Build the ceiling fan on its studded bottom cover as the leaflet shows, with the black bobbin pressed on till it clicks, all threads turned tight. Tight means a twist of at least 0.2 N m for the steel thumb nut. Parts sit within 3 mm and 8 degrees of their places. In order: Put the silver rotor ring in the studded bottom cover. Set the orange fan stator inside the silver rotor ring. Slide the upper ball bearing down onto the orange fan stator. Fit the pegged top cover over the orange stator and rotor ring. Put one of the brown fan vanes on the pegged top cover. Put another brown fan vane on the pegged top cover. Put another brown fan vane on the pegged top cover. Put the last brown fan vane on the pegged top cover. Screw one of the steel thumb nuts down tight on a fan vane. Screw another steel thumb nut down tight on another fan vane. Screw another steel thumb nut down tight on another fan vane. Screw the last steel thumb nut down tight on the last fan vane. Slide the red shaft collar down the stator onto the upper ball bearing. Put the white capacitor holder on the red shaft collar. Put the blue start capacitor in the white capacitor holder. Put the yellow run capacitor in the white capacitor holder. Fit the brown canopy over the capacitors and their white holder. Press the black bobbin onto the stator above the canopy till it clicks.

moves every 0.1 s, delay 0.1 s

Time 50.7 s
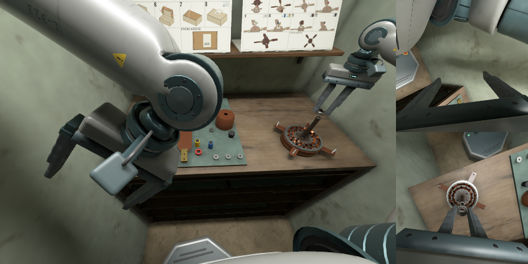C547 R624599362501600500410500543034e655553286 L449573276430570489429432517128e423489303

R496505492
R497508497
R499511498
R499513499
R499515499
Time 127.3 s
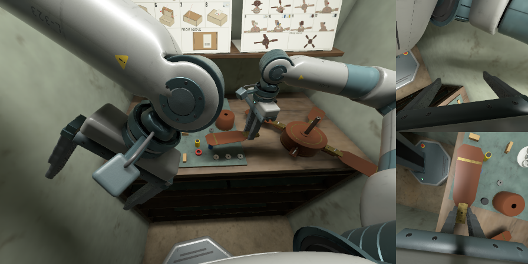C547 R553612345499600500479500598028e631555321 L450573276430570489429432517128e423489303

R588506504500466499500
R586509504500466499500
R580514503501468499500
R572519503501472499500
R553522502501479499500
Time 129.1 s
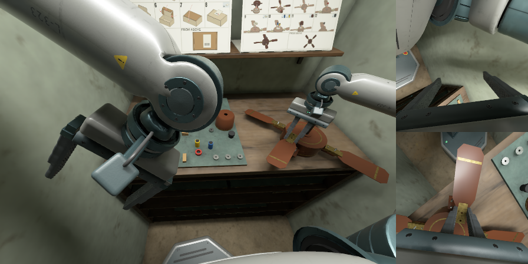C547 R598623348500600499428501569028e655559285 L449573276430570489429432517128e423489303

hold
R501498492
R503498484
R505498475
R507499470
R506502473
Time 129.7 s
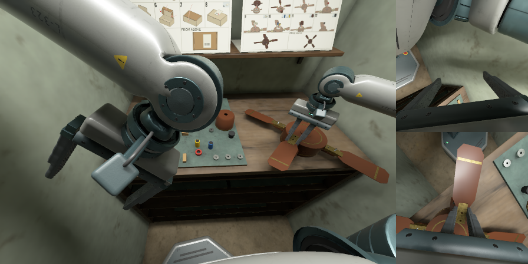C547 R599623345500600500427501569028e656558282 L450573276430570489429432517128e423489303

R505505479
R502505488
hold
R499500497
R499499498
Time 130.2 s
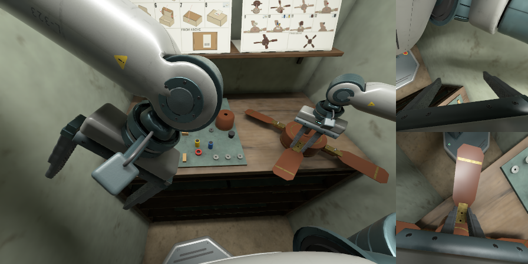C547 R601625337500600500428501569028e659558276 L449573277430570489429432517128e423489304

hold
hold
hold
hold
R499501499
R499503499
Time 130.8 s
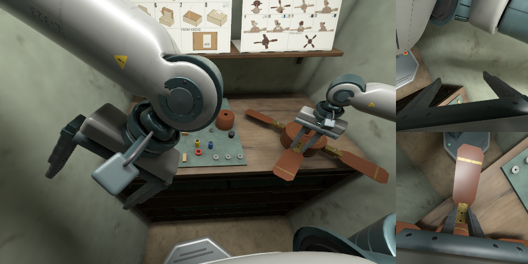C547 R601625337500600499428501569028e659558275 L449573276430570489429432517128e423489303

R499505499
R499505499
R499506499
R499506499
R499506499
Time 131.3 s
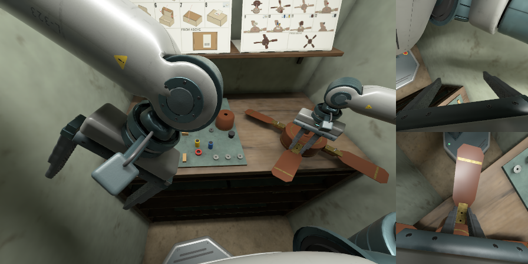C547 R601627337500600499428501569028e659558275 L449573276430570489429432517128e423489303

R499506499
R499505498
R499505498
R499506499
R499506499
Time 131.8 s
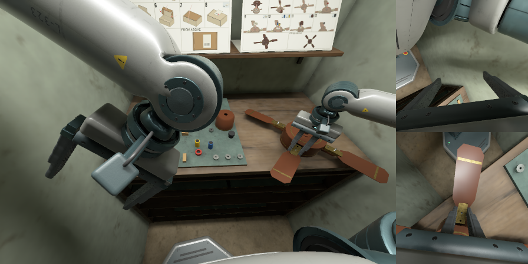C547 R601630337500600500428500569028e659558275 L449573276430570489429432517128e423489303

R499506499
R499505499
hold
R499501499
hold
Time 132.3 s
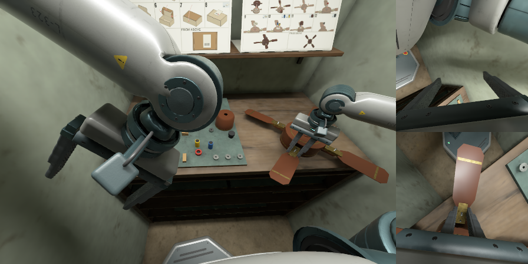C547 R601633337500600499428501569028e659559276 L449573276430570489429432517128e423489303

hold
R499499499500500500517
hold
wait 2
R500493498
R500483498
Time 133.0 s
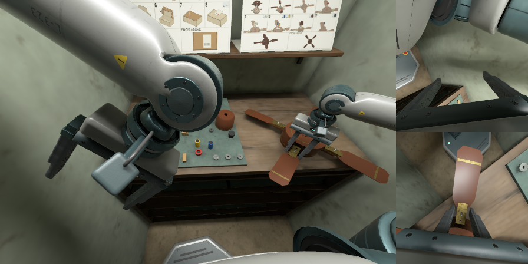C547 R601633337500600499428501569045e659559276 L449573276430570489429432517128e423489303

R495468499500499500500
R487453499500498500500
R469450499500496500495
R447460499500493500500e483495544 Le500501501
R428478499500490500500
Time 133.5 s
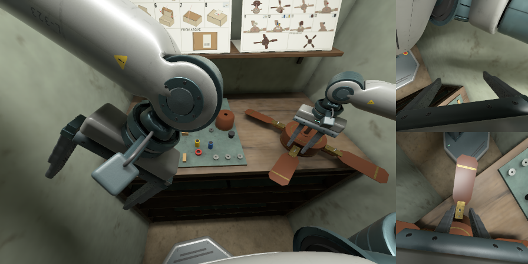C547 R598621337500600500426500568040e658558278 L449573276430570489429432517128e423489304

R417493499500489500500
R413504498500489500500
R412511498500489500500e450507577
R417519497500489501500e448509570
R425527497500490501500
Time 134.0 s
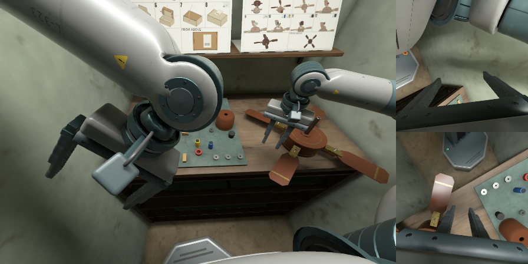C547 R568618337501600500418501557040e645558305 L450573276430570489429432517128e423489303

R442531497500492501500
R461531497500494501500
R479524498
hold
R497506499
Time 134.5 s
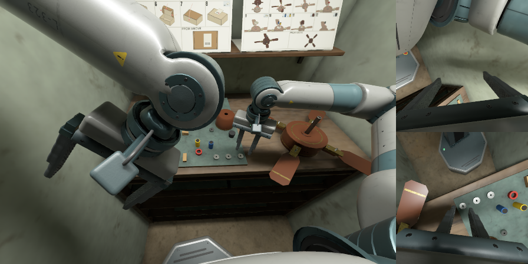C547 R546628337500600499412501548040e629563322 L450573276430570489429432517128e424489303

hold
R499500499
hold
R499501499
R500508499
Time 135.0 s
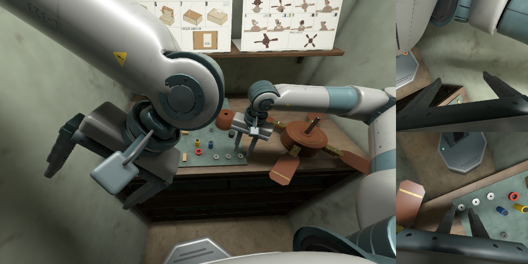C547 R545630337500600500412500548040e629564323 L450573276430570489429432517128e423489303

R500517499
R500523498
R500524499
R499517499
R500510499
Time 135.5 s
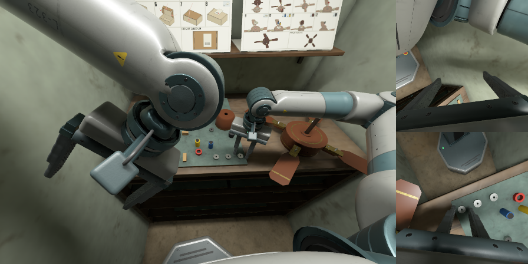C547 R546636337500600499412500548040e629567322 L450573276430570489429432517128e423489303

hold
hold
hold
R499499499501500500460
hold
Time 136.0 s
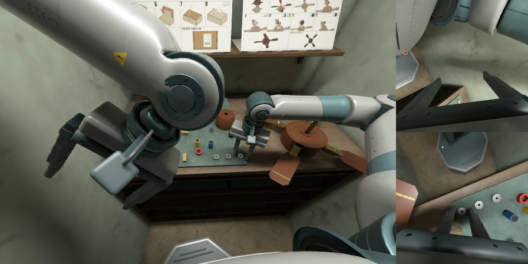C547 R546639337500600500412500548040e629569322 L450573276430570489429432517128e423489303

hold
hold
R499498499
R499494499
R499490499
R499488498
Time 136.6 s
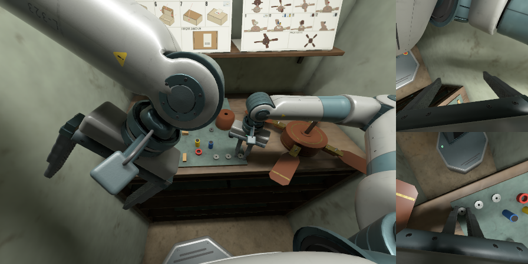C547 R546639337500600500412500548024e629569322 L450573276430570489429432517128e423489303

R499488498
hold
hold
hold
hold
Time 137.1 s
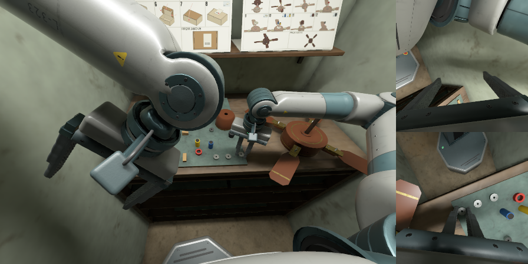C547 R546635337500600500412500548024e629567322 L450573276430570489429432517128e423489303

R502489502
R507478506
R519466516e513480489
R533460526e519477482
R548459535e526476474
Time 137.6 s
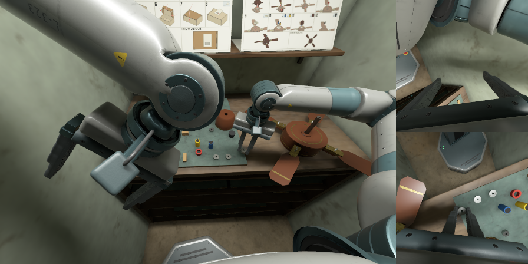C547 R549629340500600500412499547024e631565321 L450573276430570489429432517128e423489303

R558462540500501500500
R565465542500503500500
R569469542500507499500
R572472540500513499500
R575476538500519499500
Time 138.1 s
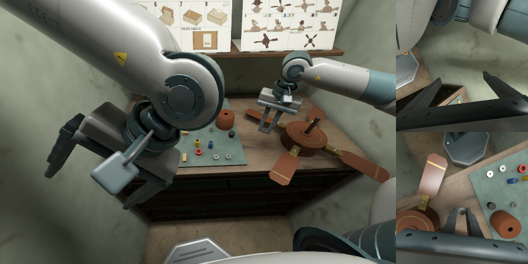C547 R572615356499600499414499551024e641557309 L450573276430570489429432517128e423489303

R577479536500523499500e516494477
R579481535501526499500e513494480
R580483532501527499500e510493484
R581486530501527499500
R582490528500527499500
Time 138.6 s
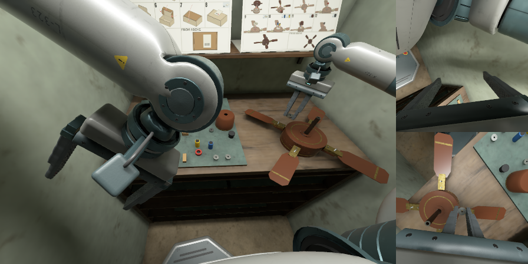C547 R600608369499600499431500573024e648555300 L450573276430570489429432517128e423489303

R583494527500527498500
R584502525500525498500
R581512522501522498500
R570527518501515498500
R555539513501509498500
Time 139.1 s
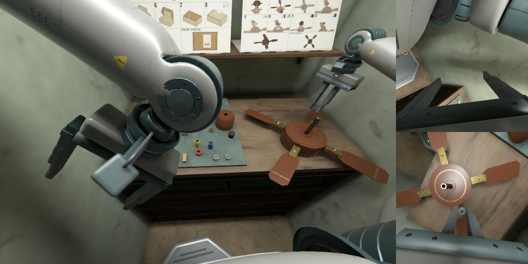C547 R635608380498600499462500593024e649555297 L449573276430570489429432517128e423489303

R535542508
R519536504
R507523501
hold
hold
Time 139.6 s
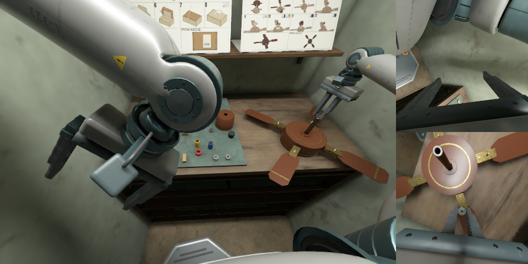C547 R647622383499600499467500595024e649559298 L449573276430570489429432517128e423489303

R499500499
hold
hold
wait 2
R497499498
R495500497
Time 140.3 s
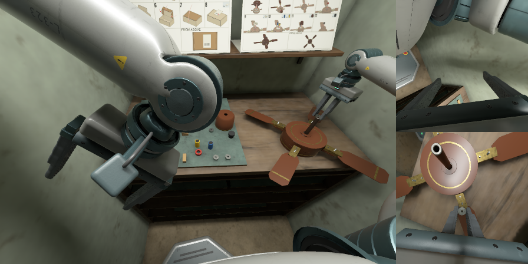C547 R647623383500600500467500595024e649559298 L449573276430570489429432517128e423489303

R494501496
R493501496
R493501496
R493502497
R494503497
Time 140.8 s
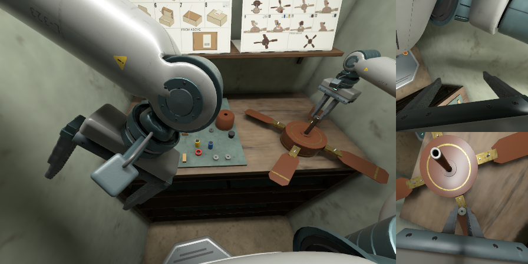C547 R645623382500600500467500595024e649559297 L449573276430570489429432517128e423489303

R495504498
R496504498
R498505498
R498505498
R499506499
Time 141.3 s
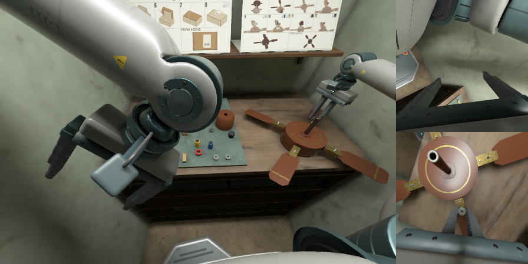C547 R644625382500600500467500595024e649560297 L449573276430570489429432517128e423489303

R499506499
R499506499
R499505499
R499505499
hold
